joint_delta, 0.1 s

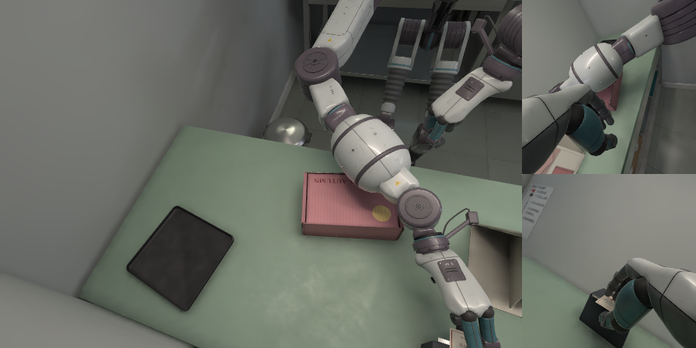R joints 103 18 -82 64 8 -21 78, 1056 91 963, 55 37 -75, 73 22 65, 35, tips 21 30 153, 30 85 155, 6 86 154. L joints 94 31 -51 120 66 -99 32, 621 3 1045, -12 10 -99, -74 65 16, 20, tips 21 -38 153, 30 -78 155, 6 -78 154. Torso joints 412. Base. Camera 1214 -168 1654, -49 -30 -82, -34 93 -14

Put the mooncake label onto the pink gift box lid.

R499500501500498499500489t500506500i500494500m500495501 L500500500500500500500501t499500500i500500500m500500500 B500500500
